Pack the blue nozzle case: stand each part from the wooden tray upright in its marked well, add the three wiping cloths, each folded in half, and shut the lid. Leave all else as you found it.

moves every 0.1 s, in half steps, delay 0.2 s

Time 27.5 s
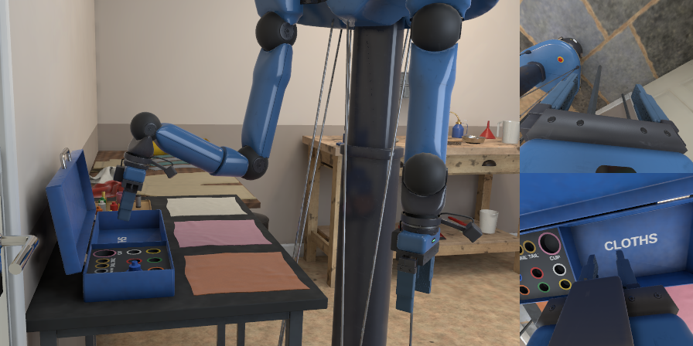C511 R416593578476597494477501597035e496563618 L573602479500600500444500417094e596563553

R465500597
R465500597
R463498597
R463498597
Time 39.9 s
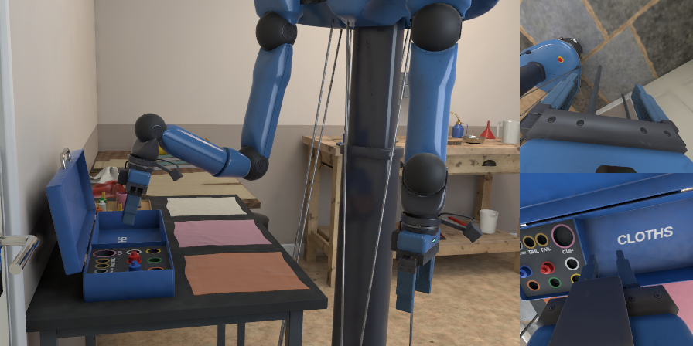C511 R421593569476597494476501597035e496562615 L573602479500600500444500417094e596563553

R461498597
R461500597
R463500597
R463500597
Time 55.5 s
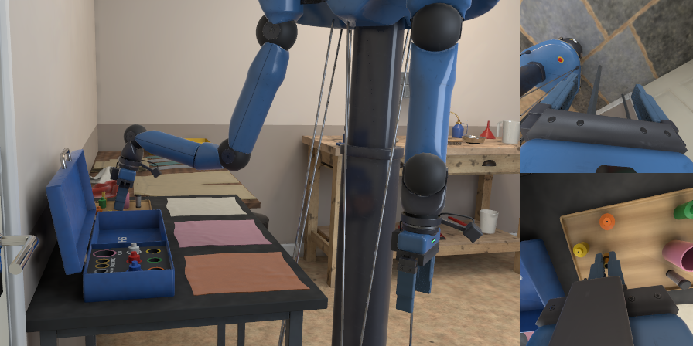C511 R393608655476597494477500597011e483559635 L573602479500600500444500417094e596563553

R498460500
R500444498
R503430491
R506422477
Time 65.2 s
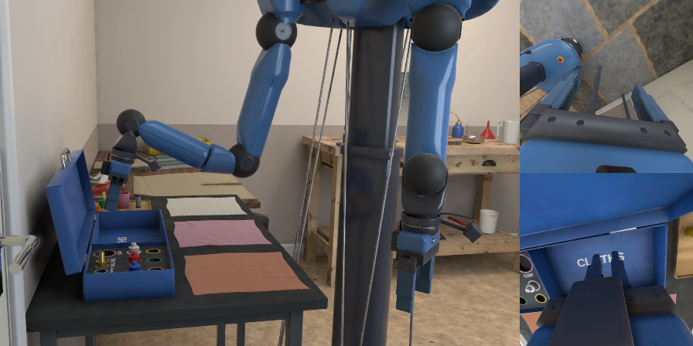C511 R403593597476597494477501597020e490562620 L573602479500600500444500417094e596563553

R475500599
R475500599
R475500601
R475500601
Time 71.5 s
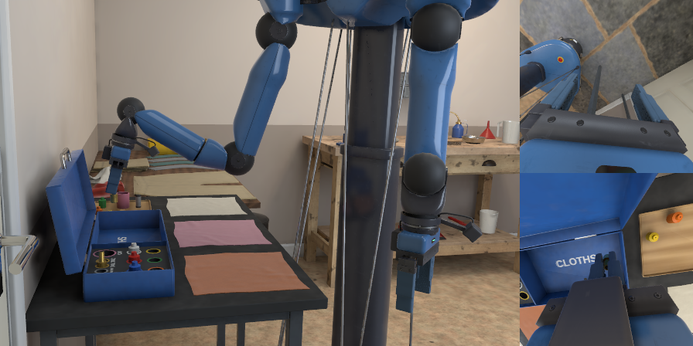C511 R400586611476597494477500597011e486561624 L573602479500600500444500417094e596563553

R525500399
R525500401
R525500401
R525498401
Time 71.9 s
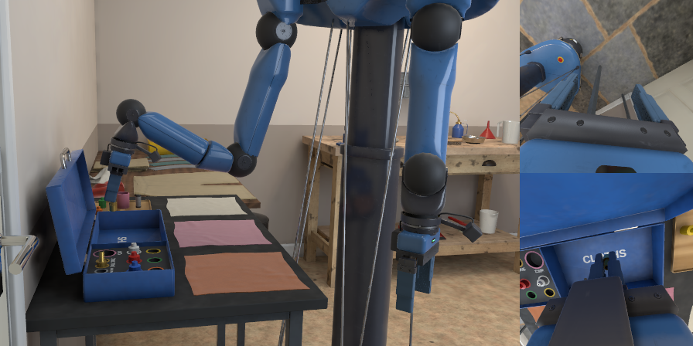C511 R405586589476597495477499597011e488561618 L573602479500600500444500417094e596563553

R525498401
R525500401
R523500399
R521500400
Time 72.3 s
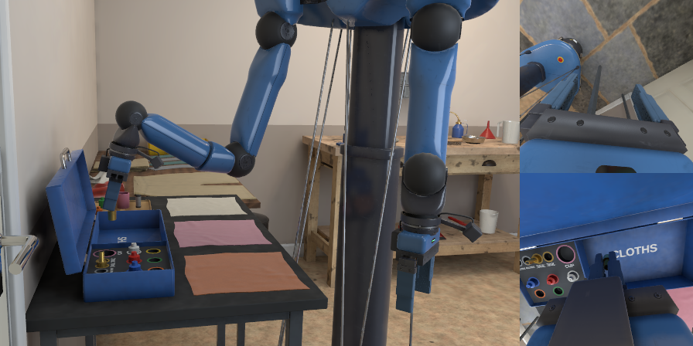C511 R410586567476597495477499597011e487560611 L573602479500600500444500417094e596563553

R515502402
R511504405
R507506416
R503510427
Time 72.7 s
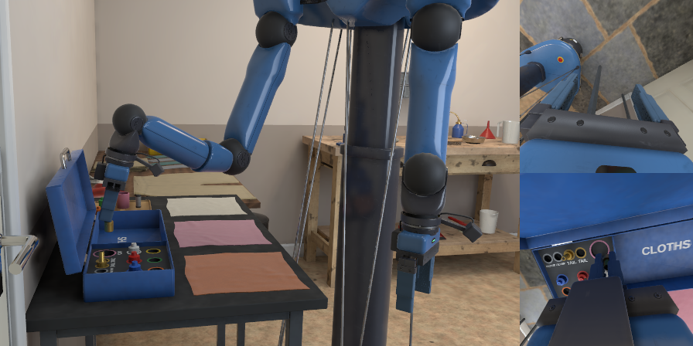C511 R414587547476597495477499597011e484556601 L573602479500600500444500417094e596563553

R502522447
R501534469
R500536488
R501530496
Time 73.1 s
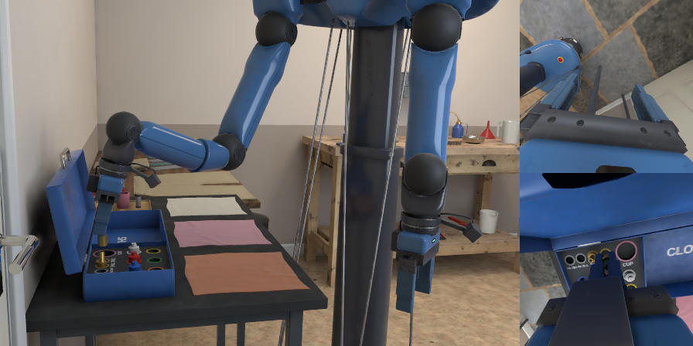C511 R415591530476597495477499597011e481552592 L573602479500600500444500417094e596563553

R500522500
R500514502
hold
hold
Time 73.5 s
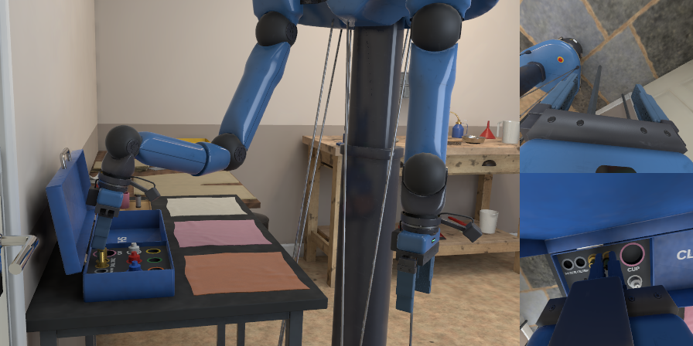C511 R415597529476597494477500597011e481552592 L573602479500600500444500417094e596563553

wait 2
R500500502
hold
R502500502
R502500502
hold
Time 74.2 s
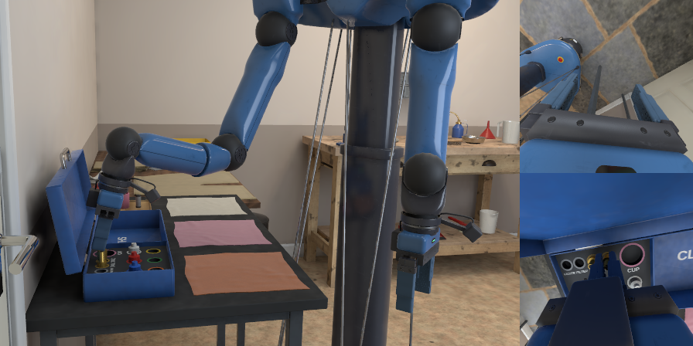C511 R415598529476597494477500597011e481552592 L573602479500600500444500417094e596563553

R500500500
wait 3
R500500500
hold
R500504500
R500506500
R500508500
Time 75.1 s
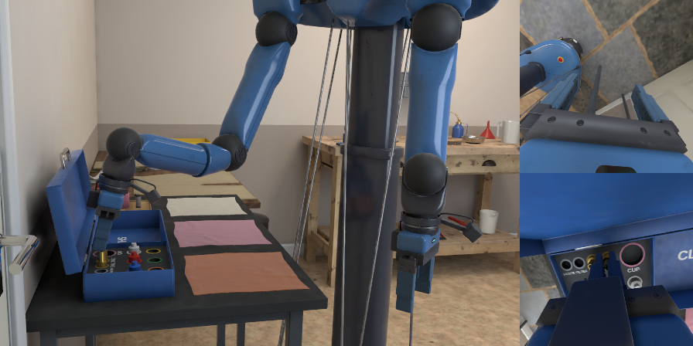C511 R415598529476597494477500597011e481552592 L573602479500600500444500417094e596563553

R500508500
R500506502
R500506502
R500506500
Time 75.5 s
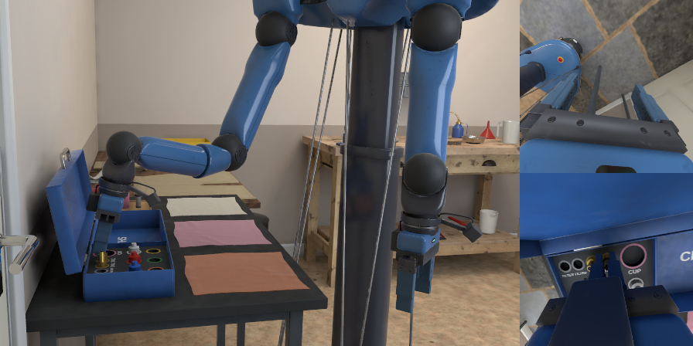C511 R415600529476597494477500597011e481552592 L573602479500600500444500417094e596563553

R500506500
R500504500
hold
hold
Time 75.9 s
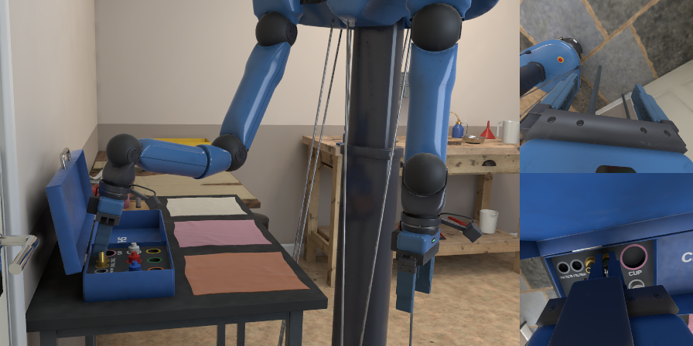C511 R415602529476597494477500597011e482552593 L573602479500600500444500417094e596563553

R500500500500500500508
hold
hold
hold
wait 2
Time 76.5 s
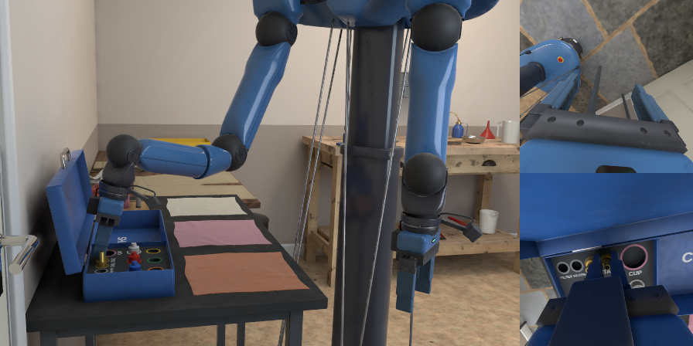C511 R415602529476597494477500597019e482552593 L573602479500600500444500417094e596563553

R500488502
R500476502
R501460504
R500450512
R497462545
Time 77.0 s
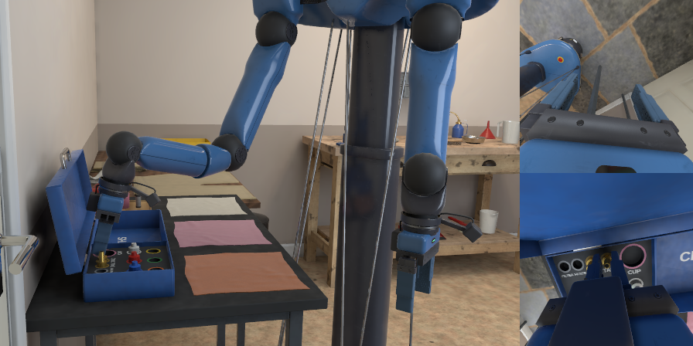C511 R415599529476597494477500597019e481552593 L573602479500600500444500417094e596563553

R496480578
R493492598
R490498605502500500504
R488502605
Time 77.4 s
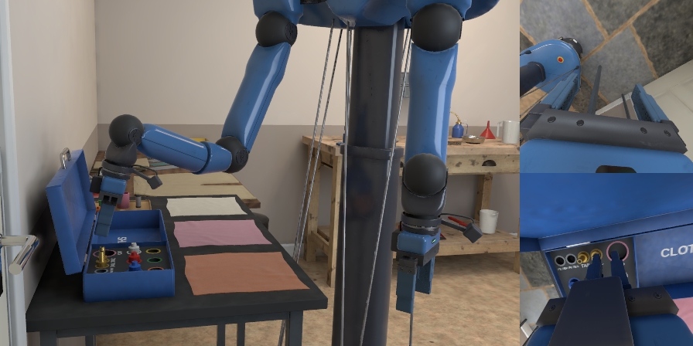C511 R415591539476597494477500597019e483555598 L573602479500600500444500417094e596563553

R484500604500500500508
R482500604
R482500604502500500504
R480500604
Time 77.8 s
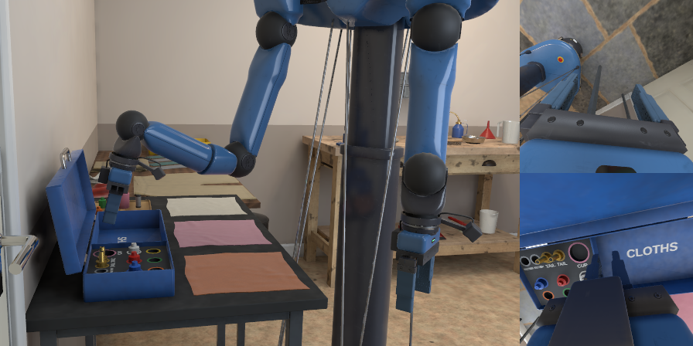C511 R412591562476597494476500597027e488560610 L573602479500600500444500417094e596563553

R480500604500500500504
R482500604
R480500602502502500504
R480500602
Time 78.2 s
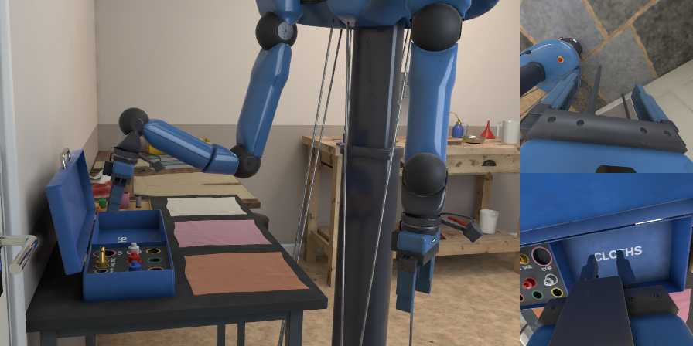C511 R408591585476597494476500597035e491562618 L573602479500600500444500417094e596563553

R480500602502500500504
R482500602
R480500602500500500504
R480498604
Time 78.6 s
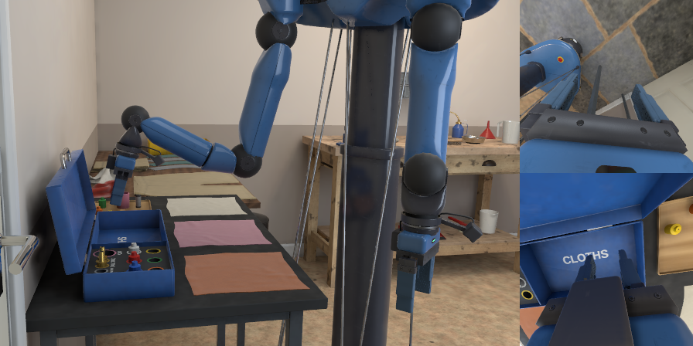C511 R404591608476597494476500597043e492562623 L573602479500600500444500417094e596563553

R480498604502500502503
R480500602
R480500602
R480500602
